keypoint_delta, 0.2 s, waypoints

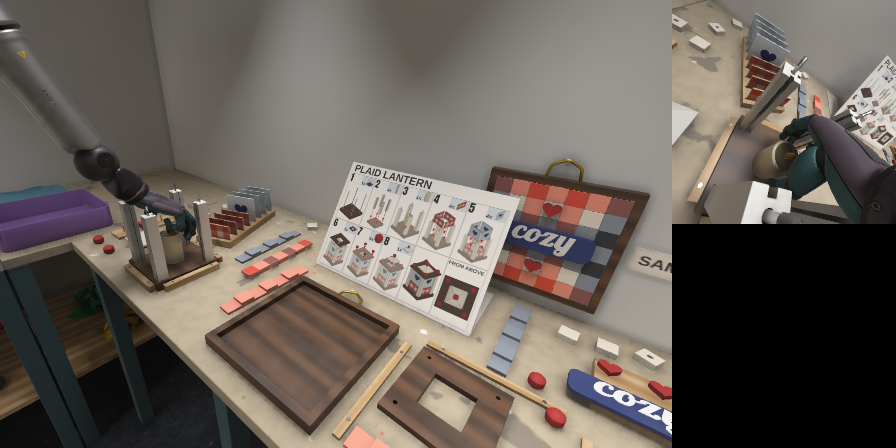R -405 382 720, -1 100 -2, 77 2 63, 63, tips 15 8 125, 24 86 126, 6 85 125, -10 41 62, -21 39 56. Base. Camera 466, 2 41 91, 100 -4 0

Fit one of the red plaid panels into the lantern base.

R499495500t500500500i500501500m500500500r500500502l500500502 B500500500
